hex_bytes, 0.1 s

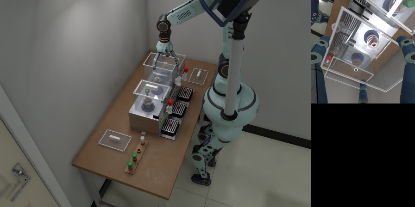R 35 963 1260, 1 100 0, -94 1 35, 138, tips 0 -76 149, 68 39 147, -67 39 148. Base. Camera 2078, -1 72 69, 100 2 0

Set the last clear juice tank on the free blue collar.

7FF7F984F80080080021E8007F47FC7EF80C7FF80F7F9800800800800
